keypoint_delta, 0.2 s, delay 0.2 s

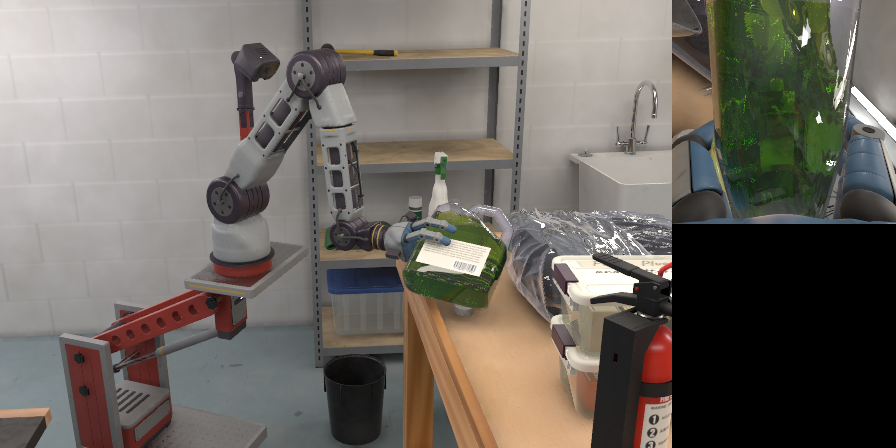R 238 543 1472, 87 1 -49, -21 -89 -40, 79, tips 18 -53 146, 18 42 147, -18 40 147, -18 -55 145. Base. Camera 702, -1 31 95, 100 2 0

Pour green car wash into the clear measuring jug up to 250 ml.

R497496507496485486508502517t501535496i500466492m500468491r500548493 B500500500
